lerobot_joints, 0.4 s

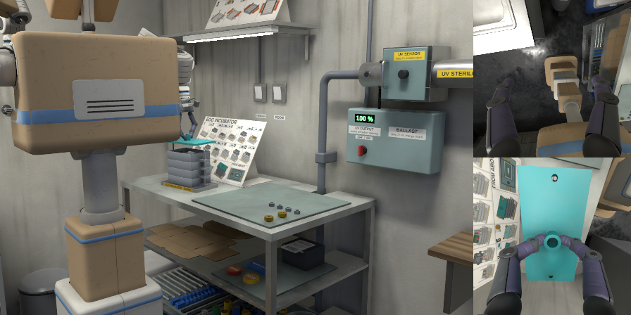R joints 112 1 115 87 64 30 78, 375 -501 217, -15 -3 -99, -22 98 0, 20, tips 0 -18 145, 0 19 146. L joints 142 1 -128 82 -62 55 -103, 431 124 398, 1 0 -100, -1 -100 0, 126, tips 0 75 146, 0 -74 147. Torso joints 636. Base. Camera -1263 429 458, 80 -58 -18, -59 -81 -1
{"right_j1.pos": 111.7, "right_j2.pos": 1.1, "right_j3.pos": 114.6, "right_j4.pos": 87.0, "right_j5.pos": 64.3, "right_j6.pos": 30.2, "right_j7.pos": 78.3, "right_grip.pos": 16, "right_thumb_x.pos": 0.0, "right_thumb_y.pos": -17.8, "right_thumb_z.pos": 145.2, "right_index_x.pos": 0.0, "right_index_y.pos": 18.6, "right_index_z.pos": 145.9, "left_j1.pos": 141.7, "left_j2.pos": 1.1, "left_j3.pos": -128.3, "left_j4.pos": 81.8, "left_j5.pos": -61.6, "left_j6.pos": 54.6, "left_j7.pos": -103.3, "left_grip.pos": 100, "left_thumb_x.pos": 0.0, "left_thumb_y.pos": 74.5, "left_thumb_z.pos": 146.0, "left_index_x.pos": 0.0, "left_index_y.pos": -74.1, "left_index_z.pos": 146.5, "t1.pos": 635.8, "forward.pos": 0.0, "left.pos": 0.0, "turn_left.pos": 0.0}

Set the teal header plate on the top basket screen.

{"right_j1.pos": 111.3, "right_j2.pos": 0.9, "right_j3.pos": 114.0, "right_j4.pos": 89.1, "right_j5.pos": 64.4, "right_j6.pos": 28.5, "right_j7.pos": 76.2, "right_grip.pos": 4, "right_thumb_x.pos": 0.0, "right_thumb_y.pos": 6.8, "right_thumb_z.pos": 133.4, "right_index_x.pos": 0.0, "right_index_y.pos": -18.3, "right_index_z.pos": 125.9, "left_j1.pos": 141.7, "left_j2.pos": 1.1, "left_j3.pos": -128.4, "left_j4.pos": 81.8, "left_j5.pos": -61.6, "left_j6.pos": 54.7, "left_j7.pos": -103.3, "left_grip.pos": 100, "left_thumb_x.pos": 0.0, "left_thumb_y.pos": 74.5, "left_thumb_z.pos": 146.0, "left_index_x.pos": 0.0, "left_index_y.pos": -74.1, "left_index_z.pos": 146.5, "t1.pos": 635.8, "forward.pos": 0.1, "left.pos": 0.0, "turn_left.pos": 0.0}
